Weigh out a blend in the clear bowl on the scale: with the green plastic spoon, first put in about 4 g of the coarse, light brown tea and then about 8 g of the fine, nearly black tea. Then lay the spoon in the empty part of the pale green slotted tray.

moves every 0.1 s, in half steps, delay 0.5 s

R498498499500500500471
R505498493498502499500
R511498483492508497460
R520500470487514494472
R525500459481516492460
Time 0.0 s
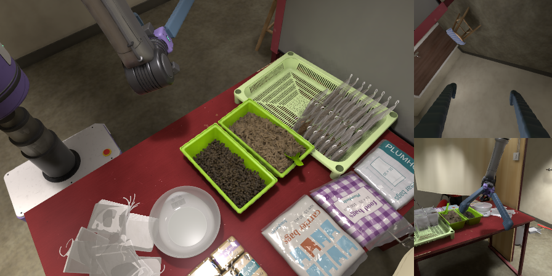C556 R454630472495520598409539488190e419509383

R537504446474520489500
R546506437466522486460
R550504427461522486471
R553506422457520485460
R554508421454518486471
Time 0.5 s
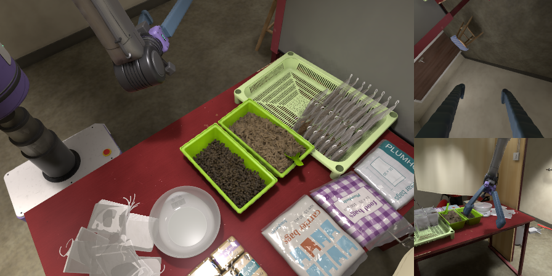C556 R460631465507530595410542494105e415500380

R555508419453516487500
R556506417453516487500
R558506419452514489500
R560508415449512489500
R563508412449512489500
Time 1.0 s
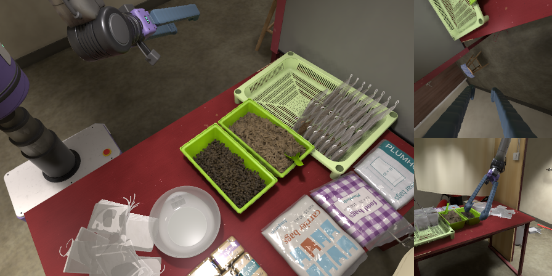C556 R474633444530559575415553493046e402475382

R563508412450512492500
R565506409448512494500
R566508407447512495500
R567508405448512498500
R567506405451512501500
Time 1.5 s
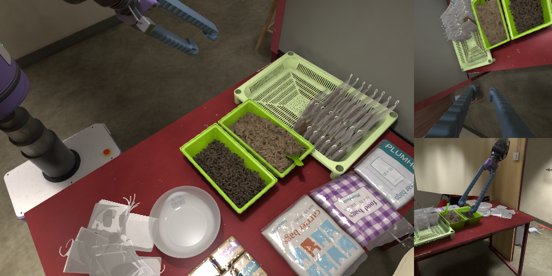C556 R489636423544579544419556480046e393458394

R565502411454512500500
R567500413456514501500
R572500409454516503500
R577502405455518506500
R579504402455522506500
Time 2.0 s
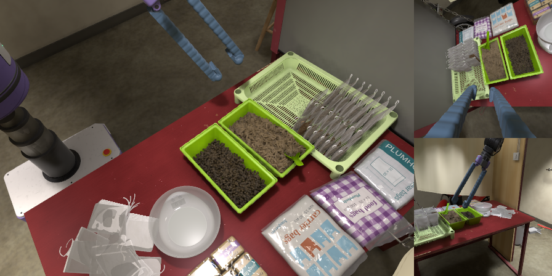C556 R507639395548588498418544464046e396456408

R575504404456524504500
R570504408460524502500
R564506413466524501500
R557504420471524497500
R553506430475524495500
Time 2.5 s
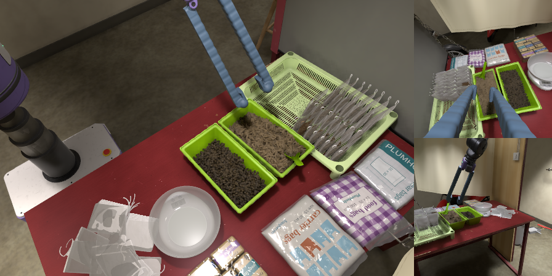C556 R525641369539582458410524464046e409471418

R546504440477520494500
R539504449483516493500
R529502462487512491500
R518500474490508493500
R512500486493504495500
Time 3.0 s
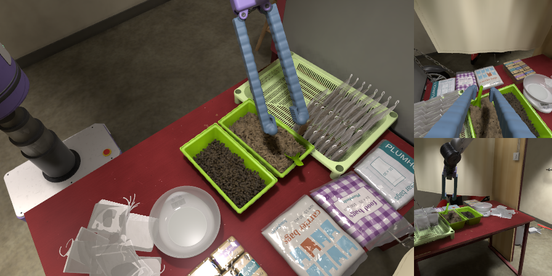C556 R539642349525571434403514479046e426502423

hold
hold
hold
hold
hold
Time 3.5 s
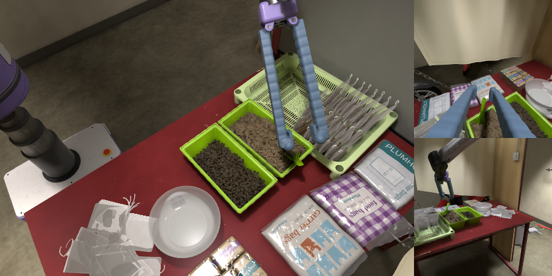C556 R545643340518565426402515489046e431522423

R498496499
R498494499
hold
hold
hold
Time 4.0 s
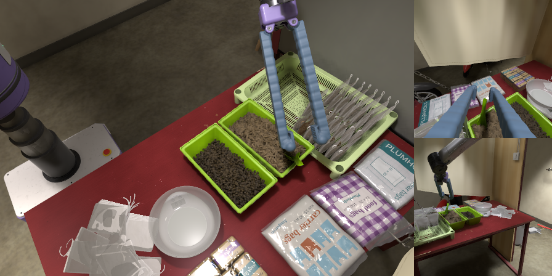C556 R546644340519564425402516489046e431522424

R497508498
R497522498500502500500
R498534496500504500500
R501540496501504503500
R499542494
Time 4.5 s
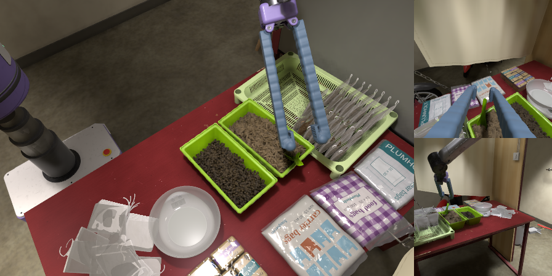C556 R546643340519564425402516489046e431522424

R497544493500502500500
R499538494500502500500
R501534496
R499528494
R499520494
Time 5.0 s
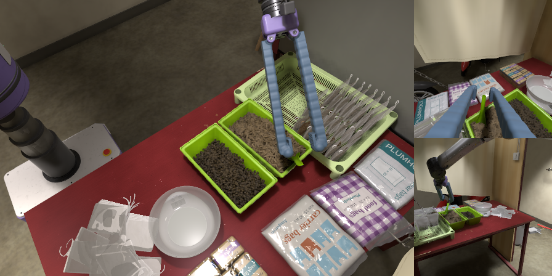C556 R545653339516565425401514492046e433533423

R499516494
R501512496
R501504498
hold
hold
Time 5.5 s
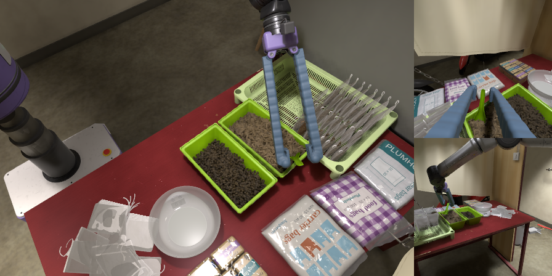C556 R545663338515565425401514493046e434543422

R498496499500500500463
hold
hold
hold
hold
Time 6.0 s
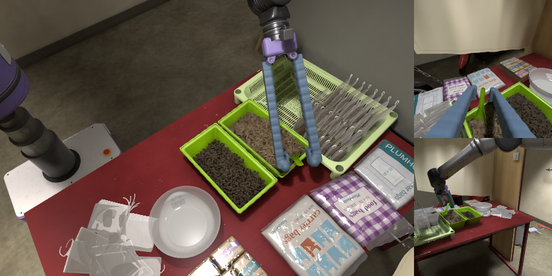C556 R546664338515564425401514493046e434545422

hold
hold
hold
hold
hold
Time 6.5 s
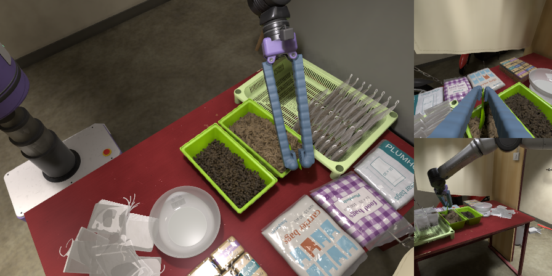C556 R546664338515565425401514493008e434545422

hold
hold
hold
hold
hold
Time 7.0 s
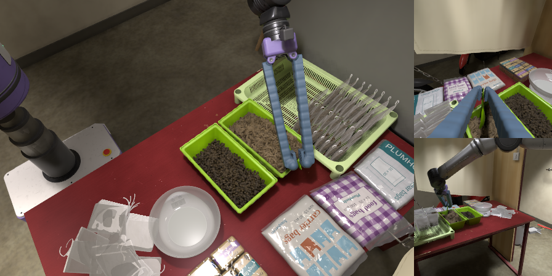C556 R546664338515564425401514493008e434545422

hold
hold
hold
hold
hold
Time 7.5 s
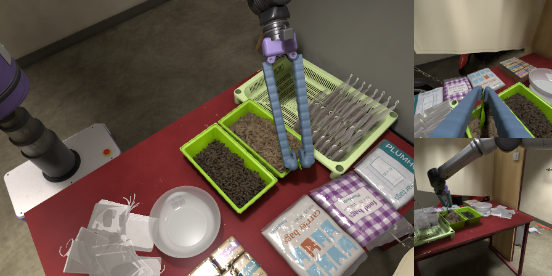C556 R546664338515564425401514493008e434545422

hold
hold
hold
hold
hold
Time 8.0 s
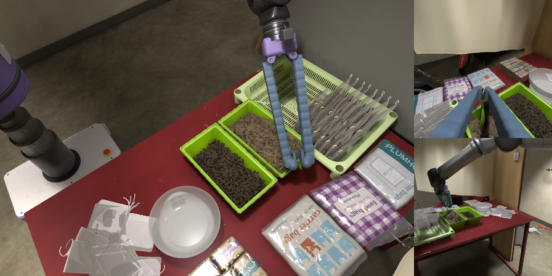C556 R546664338515564425401514493008e434545422

hold
hold
hold
hold
hold
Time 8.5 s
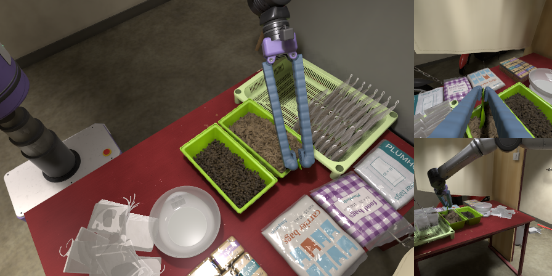C556 R546664338515564425401514493008e434545422

hold
hold
hold
hold
hold
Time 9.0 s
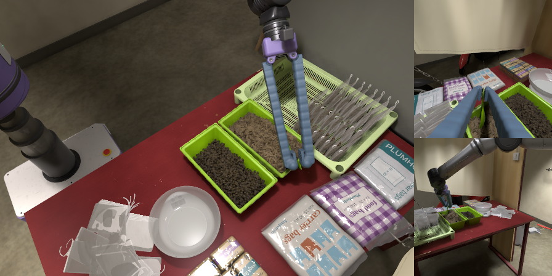C556 R546664338515564425401514493008e434545422

hold
hold
hold
hold
hold
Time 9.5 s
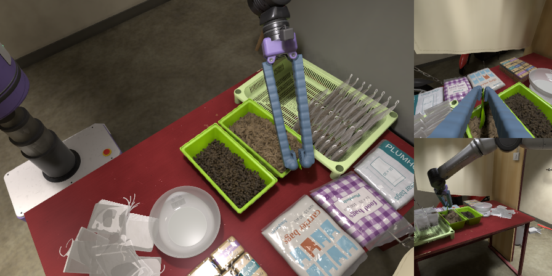C556 R546664338515564425401514493008e434545422

hold
hold
hold
hold
hold
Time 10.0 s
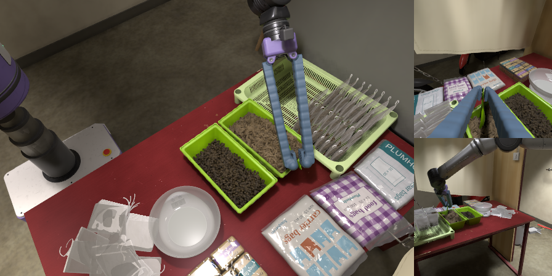C556 R546664338515564425401514493008e434545422

hold
hold
hold
hold
hold
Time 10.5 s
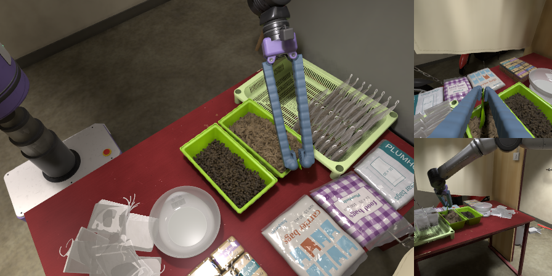C556 R546664338515564425401514493008e434545422

hold
hold
hold
hold
hold
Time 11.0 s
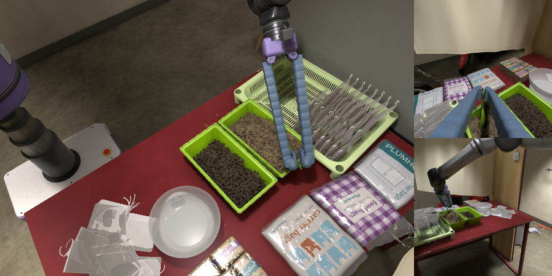C556 R546664338515564425401514493008e434545422

hold
hold
hold
hold
hold
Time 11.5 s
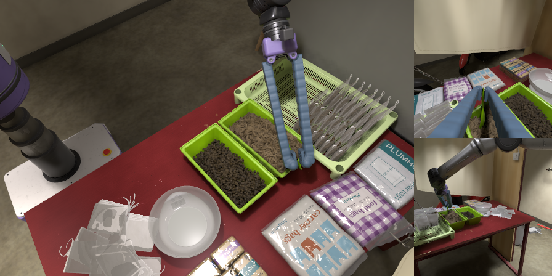C556 R546664338515564425401514493008e434545422

hold
hold
hold
hold
hold
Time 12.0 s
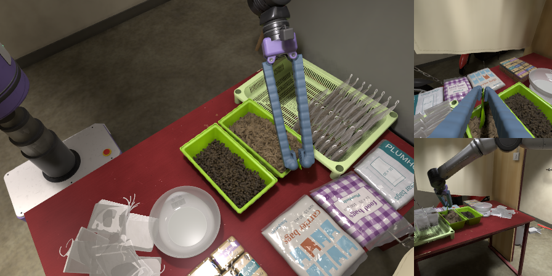C556 R546664338515564425401514493008e434545422

hold
hold
hold
hold
hold
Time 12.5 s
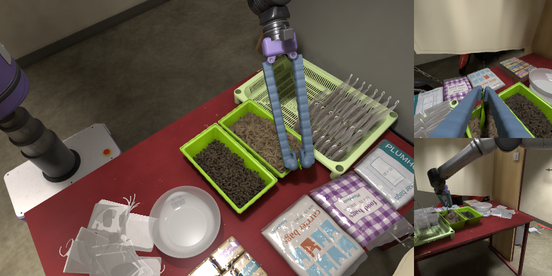C556 R546664338515564425401514493008e434545422

hold
hold
hold
hold
hold
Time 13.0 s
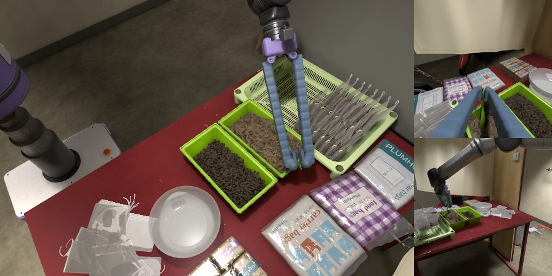C556 R546664338515564425401514493008e434545422

hold
hold
hold
hold
hold
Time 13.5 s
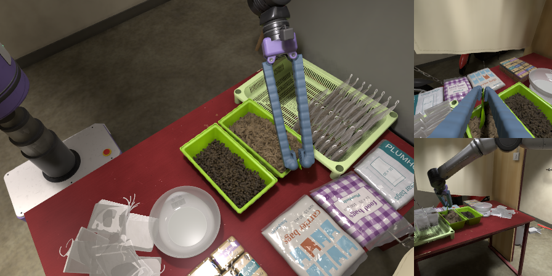C556 R546664338515564425401514493008e434545422

hold
hold
hold
hold
hold
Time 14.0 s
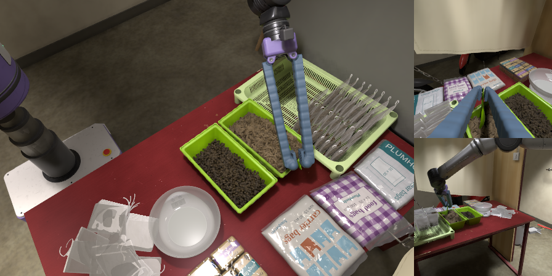C556 R546664338515564425401514493008e434545422

hold
hold
hold
hold
hold
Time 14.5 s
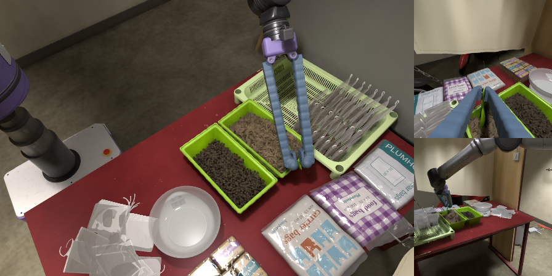C556 R546664338515564425401514493008e434545422

hold
hold
hold
hold
hold
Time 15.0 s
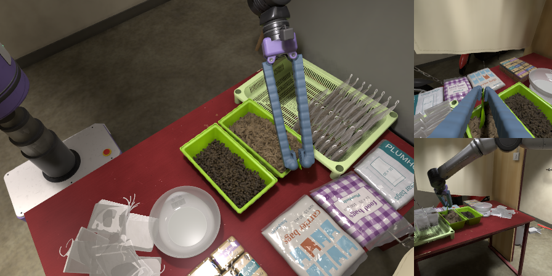C556 R546664338515564425401514493008e434545422

hold
hold
hold
hold
hold
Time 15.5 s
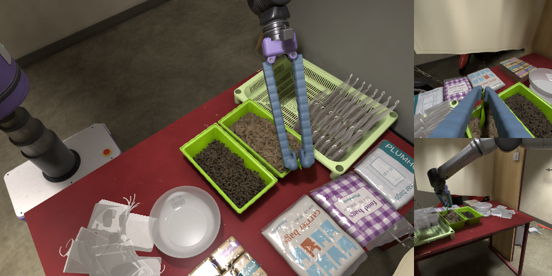C556 R546664338515564425401514493008e434545422

hold
hold
hold
hold
hold
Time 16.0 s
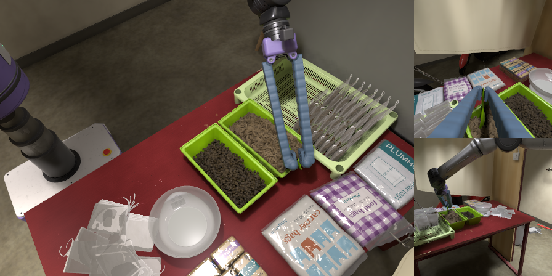C556 R546664338515564425401514493008e434545422

hold
hold
hold
hold
hold
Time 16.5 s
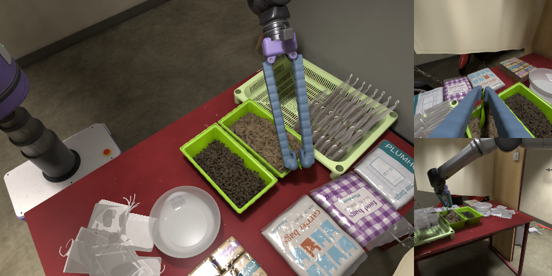C556 R546664338515564425401514493008e434545422

hold
hold
hold
hold
hold
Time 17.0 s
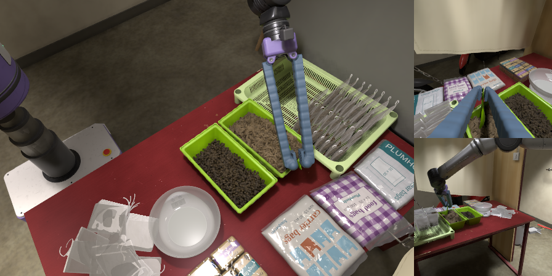C556 R546664338515564425401514493008e434545422

hold
R497498501507500500500
R497498501512498501500
R498494499516498501500
R498496499516498501500
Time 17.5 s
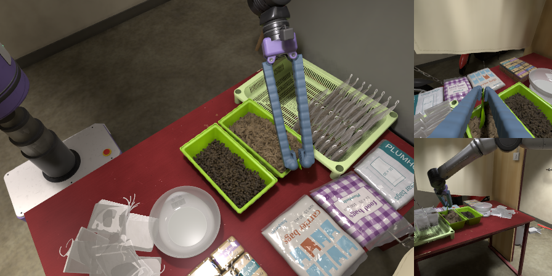C556 R546664338515564425401514493008e434545422

R501498498512498501500
R498496499
hold
R498498499500500500493
R498498499
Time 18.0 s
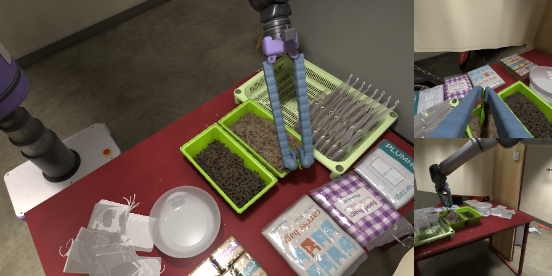C556 R546665338515571432401514493008e433539418

hold
hold
R500496500
R502490497502494497500
R502484497504488491500
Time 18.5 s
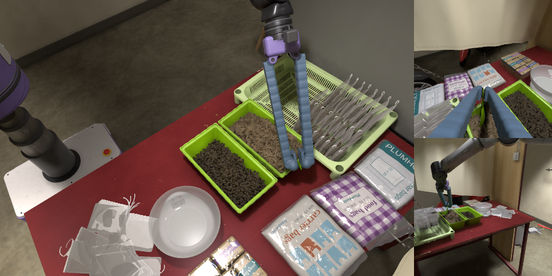C556 R546665338515573433401514492004e433538417

R501476496508484488500
R502474494510480490500
R505478493510478490500
R503482495507476486500
R502486497506478487500
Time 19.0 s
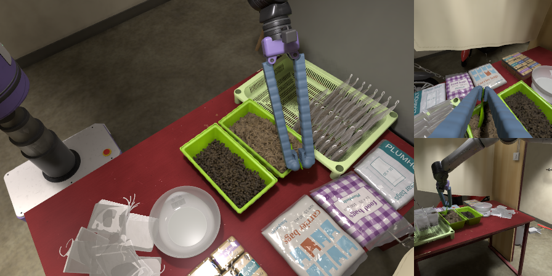C556 R546663337521572434402517488004e432530416

R503492499504480491500
R503494499501482491500
R503496499501482491500
R503494499503484492500
R502494497502486494500
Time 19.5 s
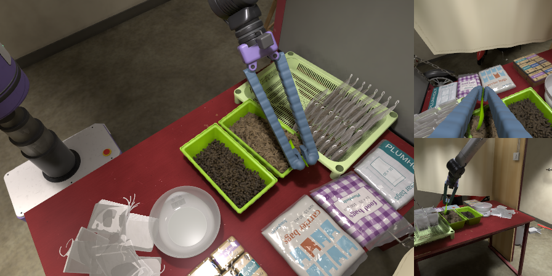C556 R548659336543572445410530470004e426508408

R501496498500484493500
R504496498501484491500
R502494497501484491500
R503494499501484491500
R504492501501484491500
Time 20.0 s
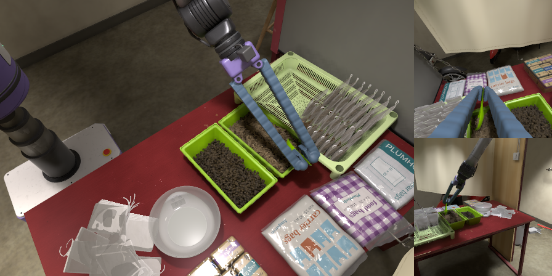C556 R549658336556569453418537457004e422502401

R504494501501482491500
R506492499500480490500
R504494498501480488500
R506494499502476487500
R504494501503472485500
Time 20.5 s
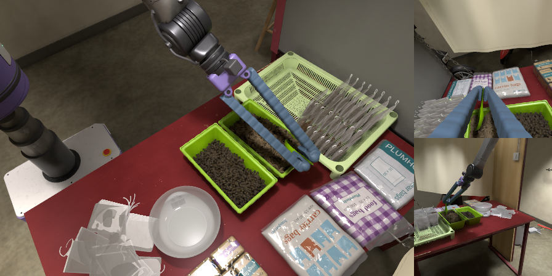C556 R550658336567564462428543446004e420501393

R505494503503470485500
R505494503502470482500
R506494502502470482500
R506496502502470482500
R503496502504468483500
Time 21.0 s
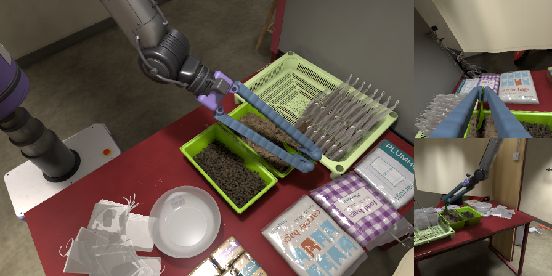C556 R551657336579557477445550433004e417503381

R505496503504468483500
R504494501502470482500
R504496501502470482500
R503496502502470482500
R502496504502470482500
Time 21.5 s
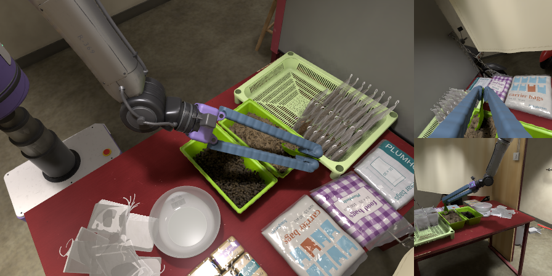C556 R553656338590544503474558423004e412514363

R502496504502472482500
R501500503504476483500
R499504504505480486500
R498510506504484491500
R498514506505490493500
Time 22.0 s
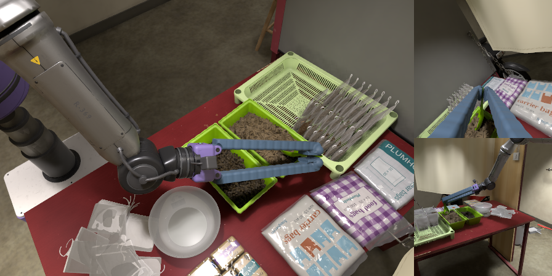C556 R554656339590531529504561421004e406534348

R497516505505494496500
R495516507504494498500
R495516507504494498500
R497512505504494498500
R498510503502496497500
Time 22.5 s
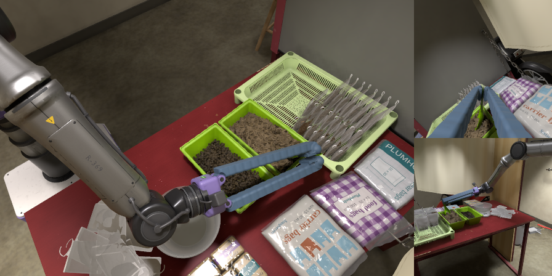C556 R554658340586523545522563425004e402557341

hold
R500500500
hold
hold
hold
